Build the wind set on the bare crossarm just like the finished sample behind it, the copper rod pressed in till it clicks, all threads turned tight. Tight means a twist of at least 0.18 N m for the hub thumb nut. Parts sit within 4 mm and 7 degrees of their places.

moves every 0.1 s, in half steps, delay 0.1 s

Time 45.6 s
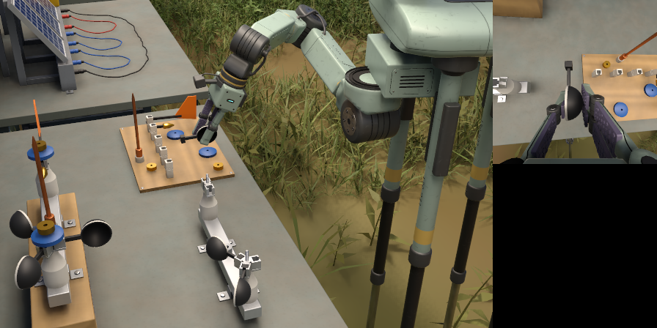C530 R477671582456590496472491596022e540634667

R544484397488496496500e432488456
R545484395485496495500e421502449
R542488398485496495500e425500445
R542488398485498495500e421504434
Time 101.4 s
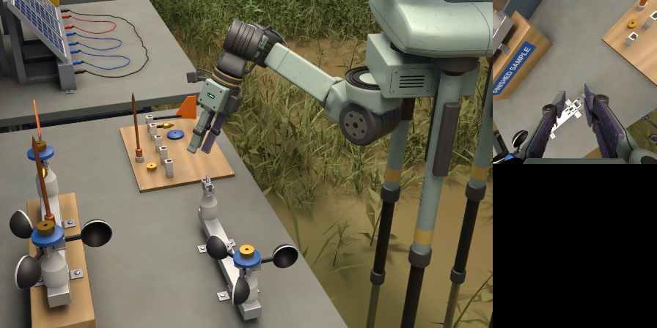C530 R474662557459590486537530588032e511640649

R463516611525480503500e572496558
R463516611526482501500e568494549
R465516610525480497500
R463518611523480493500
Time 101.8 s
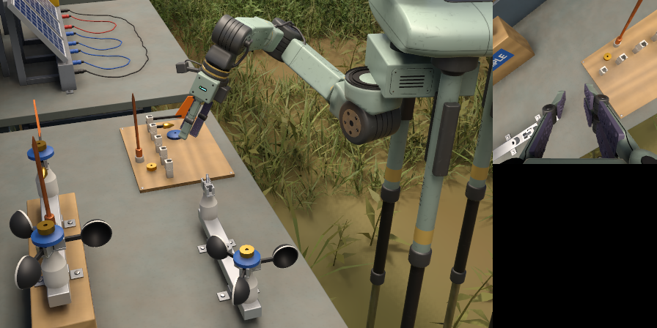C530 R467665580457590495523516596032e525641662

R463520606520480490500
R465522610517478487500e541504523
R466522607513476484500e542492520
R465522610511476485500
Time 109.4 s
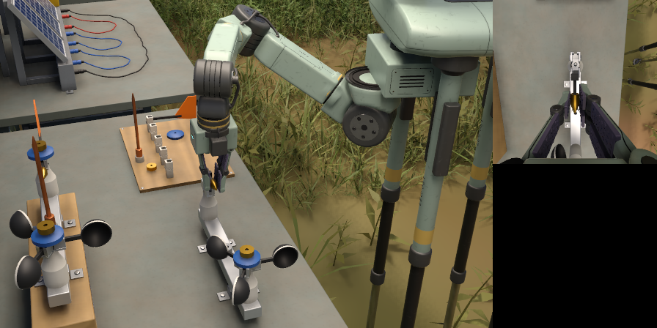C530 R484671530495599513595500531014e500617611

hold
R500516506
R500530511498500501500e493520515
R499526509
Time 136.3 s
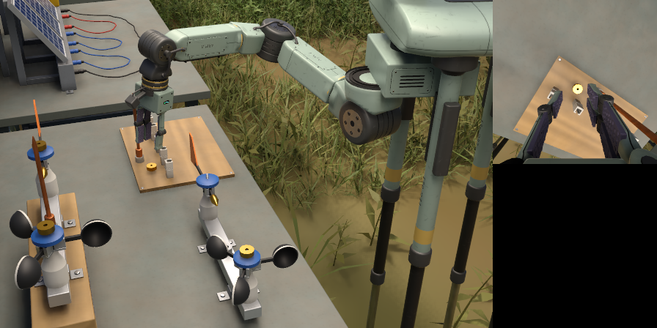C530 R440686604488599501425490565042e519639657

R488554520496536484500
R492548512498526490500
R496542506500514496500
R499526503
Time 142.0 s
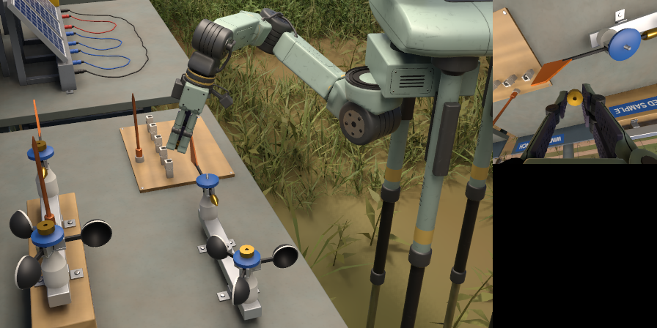C530 R464665563467594493508495400024e516631650

R525490460517444483500
R527492458517444483500
R527494458515444484500
R525494460513444484500
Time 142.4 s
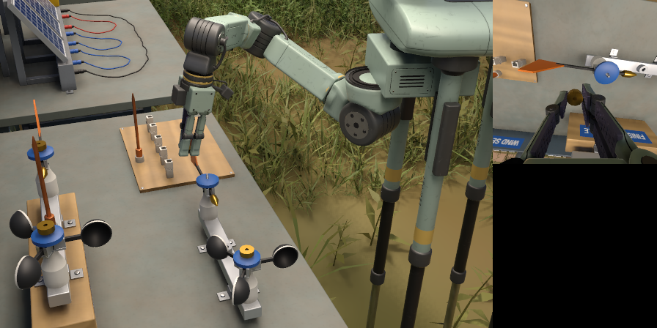C530 R469663554482598494548503412024e508630641

R525496460513442482500
R525498460511444483500
R524502463508450486500
R523504465505458492500
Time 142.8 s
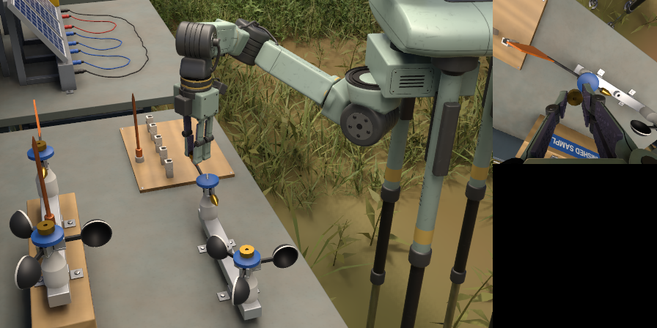C530 R475662546496600498579502439024e501631631

R518512469504472494500
R515518473503482497500
R510514486
hold
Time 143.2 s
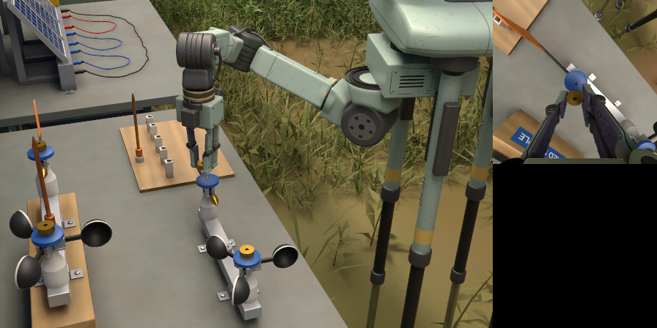C530 R479665540500600501590500456024e497633624

hold
hold
R502504506
R505508513
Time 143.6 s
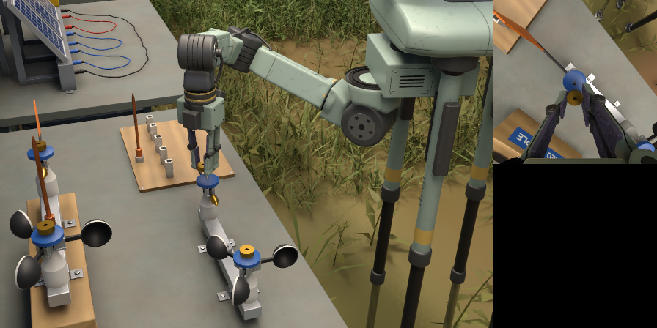C530 R479665540500600500590500455024e497633623

R506514517
R506520517
R504518511
R501510504
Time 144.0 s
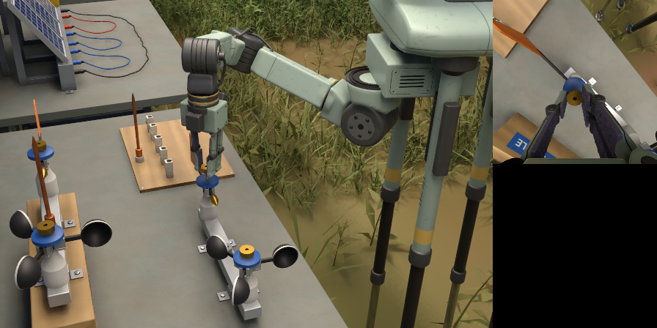C530 R480669543500600500589500455024e497635627

R500510500
R500512500
R500510500
hold
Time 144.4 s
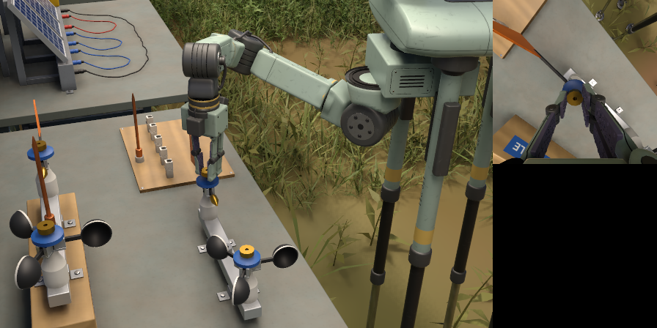C530 R480671543500600500590500455024e497637628

hold
hold
R500502500500538500500
R500504500500578500500
R500502500500604500500
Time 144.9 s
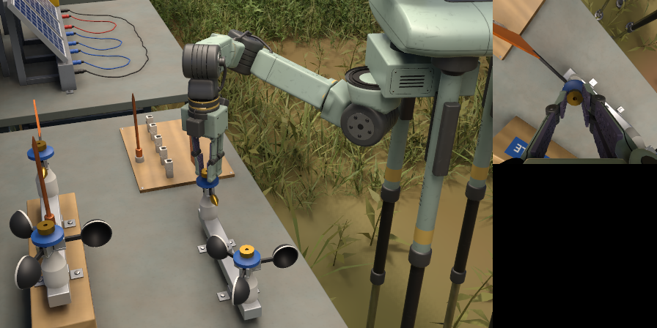C530 R480671543500600500585500447024e498636628

R500502500500610500500
R501502502500612500500e526452507
R501502502500616500500e519466504
R501502502500612500500e509484501
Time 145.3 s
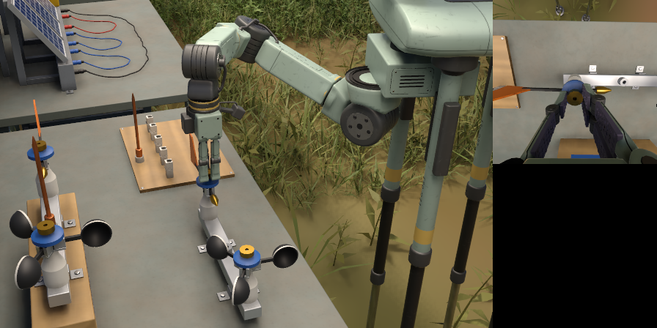C530 R480672543500600500523500403024e502627629

R501502502500612500500e500502500
R501502502500614500500e500502500
R501502502500616500500e498504501
R501502502500616500500e497504499
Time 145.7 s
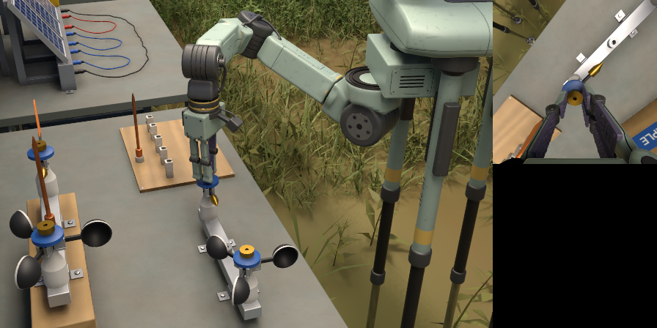C530 R480672543500600500444500417024e503626630

R501502502500614500500e500500500
R501502502500612500500e497506499
R501502502500614500500e498504501
R501502502500614500500e497504499
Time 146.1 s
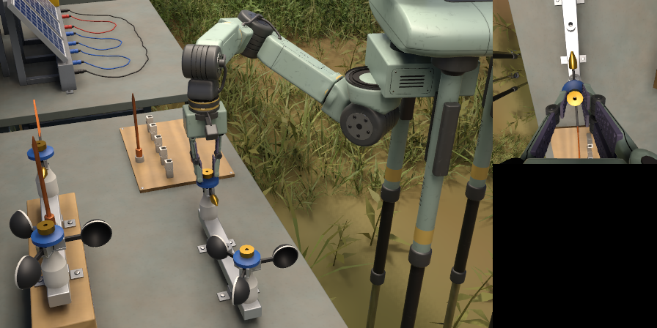C530 R480672543500600500401500485024e503626630

R503502501500616500500e504492499
R503502501500616500500e502496499
R502502499500614500500e497504499
R502502499500614500500e499500498
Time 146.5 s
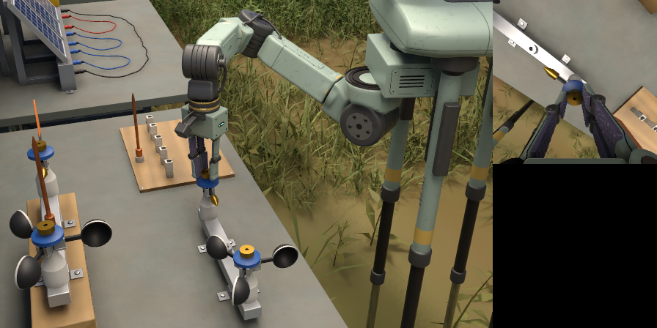C530 R480672543500600500423500564024e503625630

R500502500499616498500e497506499
R500502500499614498500e498504501
R500504500500614500500e498504501
R500504500500616500500e497504499
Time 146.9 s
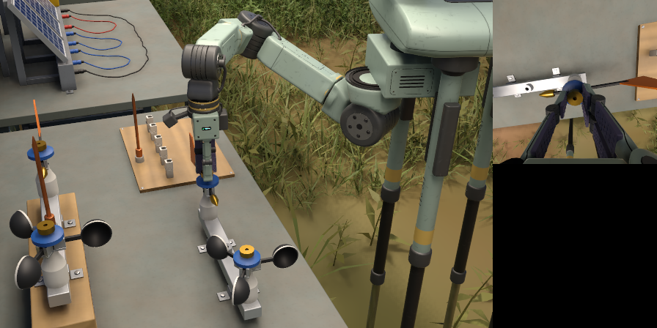C530 R480672543500600500494500600024e503626629

R500504500500614500500e500502500
R500504500500612500500e496508501
R500504500500612500500e503496501
R500504500500616500500
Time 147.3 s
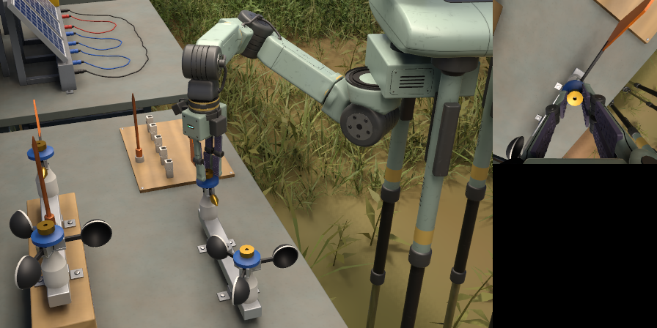C530 R480672543500600500570500572024e503626629

R500504500500608500510e509486501
R500504500500570500500e496508501
hold
R500498500500504500500
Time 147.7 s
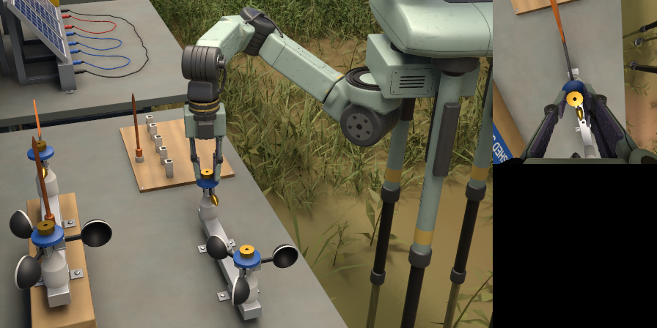C530 R480672543500600500600500509031e504624629

hold
hold
hold
R500500500500450500500
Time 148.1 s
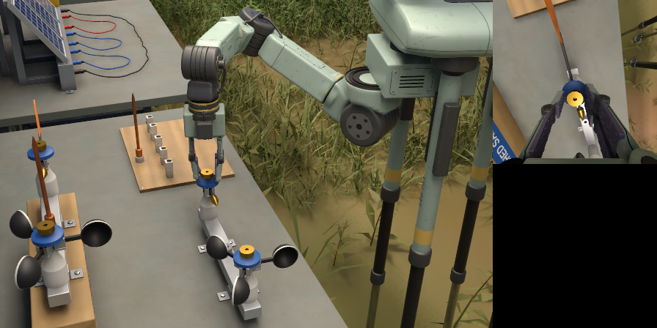C530 R480672543500600500600500507035e504624629

R500500500500400500500
R500502500500380500500
R502502499500376500500
R502500499500374500500e485528495
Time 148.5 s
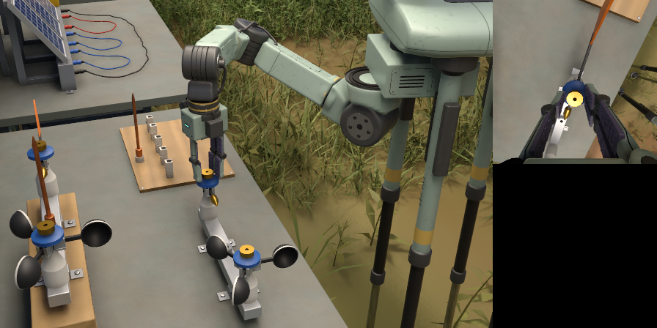C530 R480672543500600500573500568035e501631629

R500500500500376500500e492514497
R500500500500378500500e499500498
R500500500500376500500e502494499
R500500500500378500500e500500500
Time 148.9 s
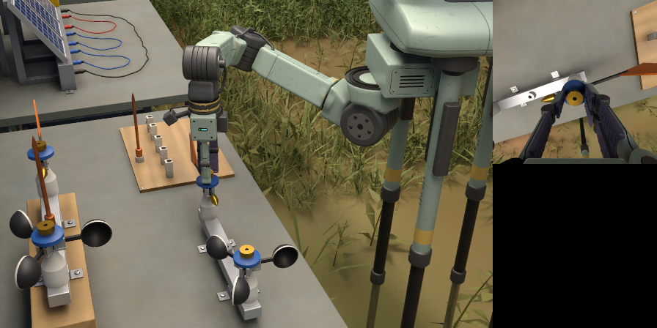C530 R480672543500600500491500600035e498635629

R500500500500378500500e503496501
R500500500500378500500e497506499
R500500500500378500500e500500500
R500500500500374500500e497506499
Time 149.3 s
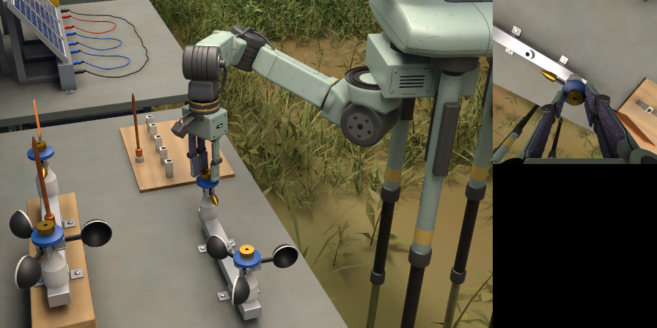C530 R480672543500600500417500556035e499635629

R500500500500374500500e501500502
R500500500500376500500e501498502
R500500500500378500500e500498500
R500500500500378500500e503496501
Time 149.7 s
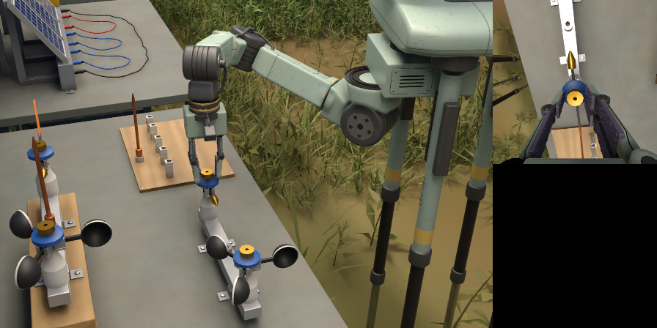C530 R480672543500600500405500469035e498635629

R500500500500378500500e500502500
R501500502500376500500e503496501
R500500500500378500500e500500500
R500500500500376500500e500500500
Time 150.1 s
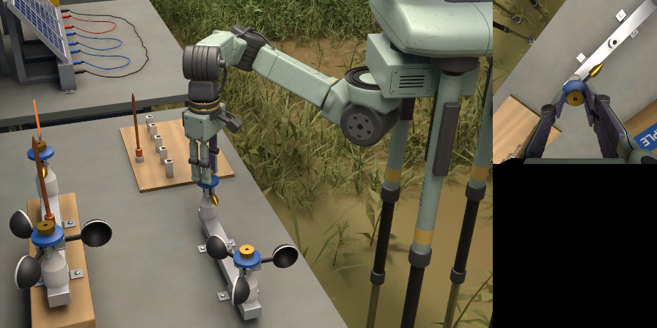C530 R480672543500600500464500407035e499635629

R500500500500386500486
R500500500500428500500
R500502500500470500500e497506497
hold
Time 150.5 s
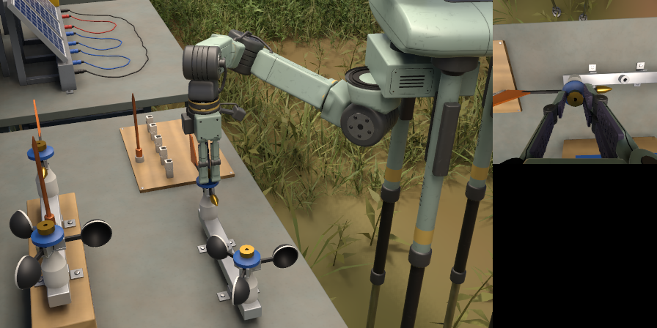C530 R480672543500600500529500404026e497637628

hold
hold
R500500500500510500500
R500500500500550500500
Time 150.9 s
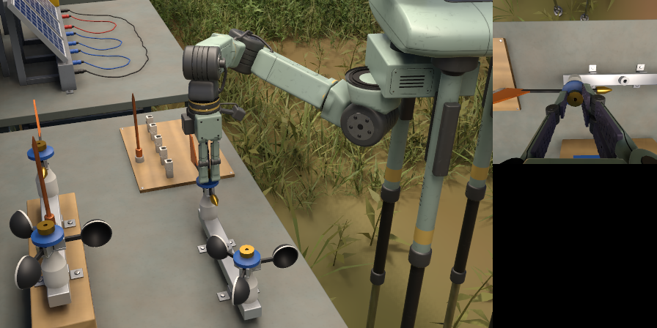C530 R480672543500600500529500404024e498637628

R500500500500596500500
R500500500500618500500
R500500500500622500500
R500500500502624499500e515470501
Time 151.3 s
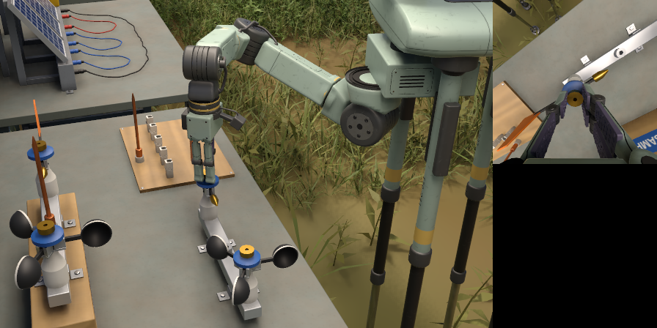C530 R480672543500600500464500407024e501631629

R500500500502624499500e508484499
R501500502500624500500e502494499
R501500502500624500500e501500502
R501500502500626500500e500500500
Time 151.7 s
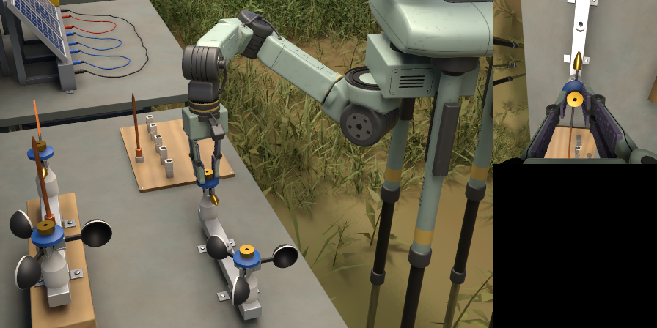C530 R480672543500600500404500471024e503626630

R501500502500624500500e497504499
R501500502500624500500e500500500
R501500502500622500500e502498499
R501500502500622500500e497504499
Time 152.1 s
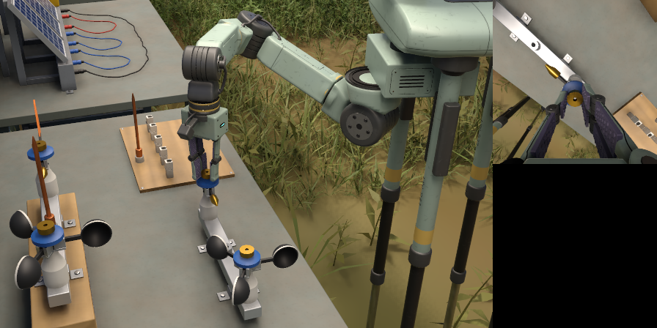C530 R480672543500600500417500556024e503626630

R503500501500626500500e500500500
R501500502499624498500e500498500
R503500501499622498500e496508500
R503500501500626500500e499500498
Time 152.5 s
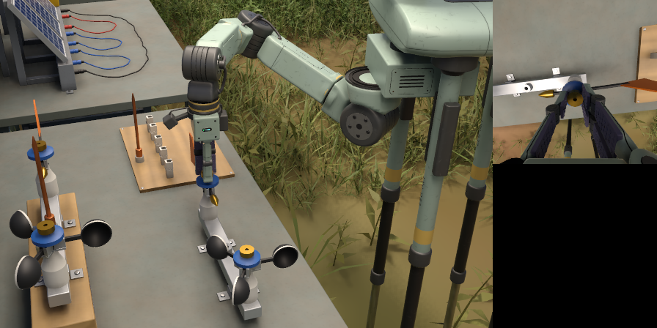C530 R480672543500600500493500600024e503626630

R503500501500624500500e499500498
R502500499499624498500e500500500
R502500499499622498500e502496499
R502500499500624500500
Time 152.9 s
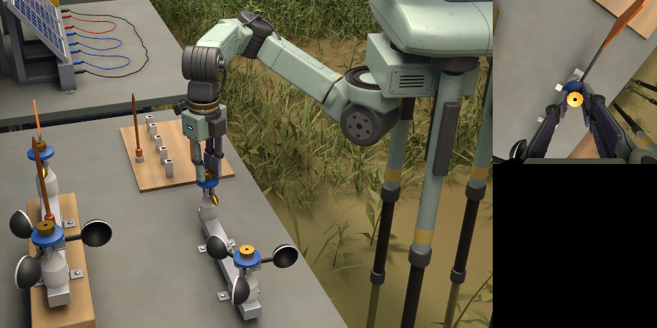C530 R480672543500600500574500567024e503626630

R502500499500616500510e517472500
R500500500500576500500
hold
R500500500500504500500
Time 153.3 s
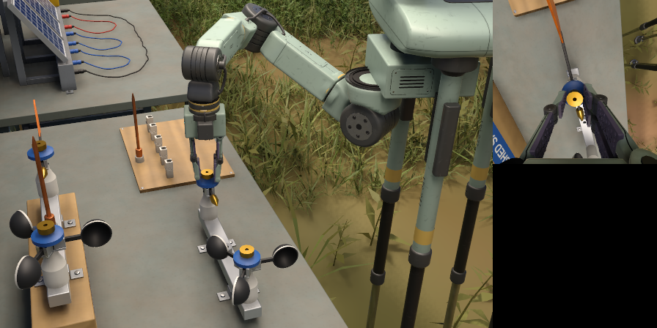C530 R480672543500600500600500507032e506622630

hold
hold
hold
R500500500500450500500e483528500
R500500500500400500500
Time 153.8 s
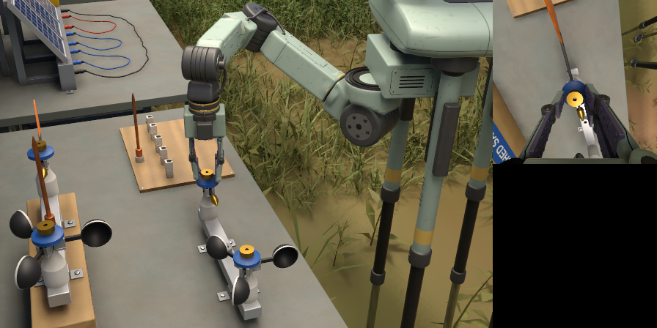C530 R480672543500600500599500510034e506621630

R500502500500378500500
R500500500500380500500
R502500499500376500500
R500500500500378500500e487524494
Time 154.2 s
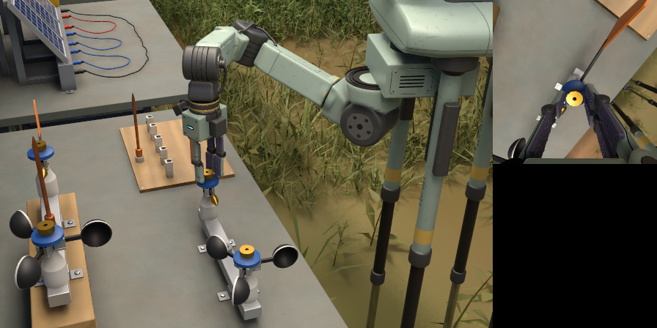C530 R480672543500600500555500583034e500632629

R500500500500378500500e497504497
R500500500500376500500e499500498
R500500500500376500500e502494499
R500500500500376500500e499502498
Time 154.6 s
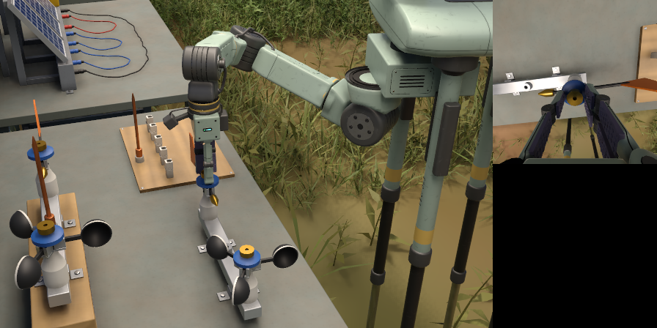C530 R480672543500600500470500595034e499635629

R500500500500376500500e500500500
R500500500500376500500e497506499
R500500500500378500500e501498502
R502500499500374500500e501500502
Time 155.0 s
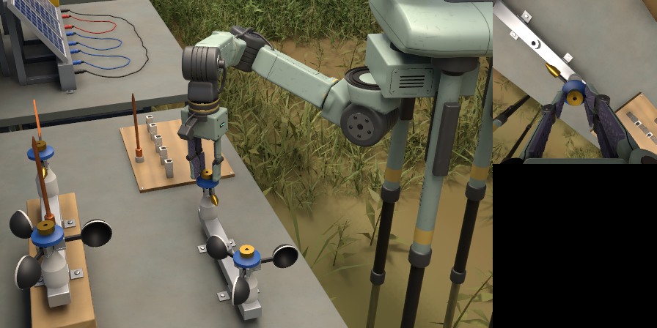C530 R480672543500600500407500536034e498635629

R500500500500378500500e501498502
R500500500500378500500e503496501
R500500500500376500500e501502502
R500500500500378500500e503496501
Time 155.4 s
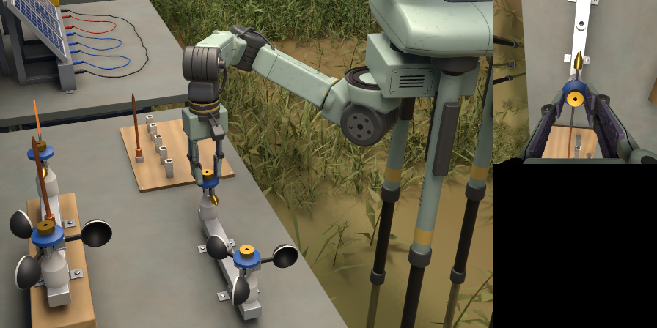C530 R480672543500600500414500450034e499634629

R500500500500376500500e498502501
R498500501500376500500e501498502
R500500500500374500500e497506499
R500500500500384500486e502498499
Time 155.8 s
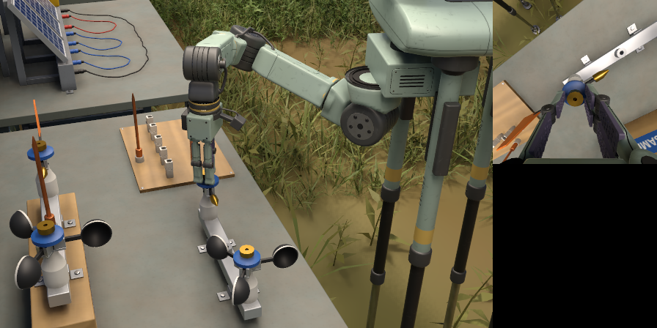C530 R480672543500600500486500401034e499635629

R500500500500426500500
R498500501500472500500
R500500500
R500500500500500500500
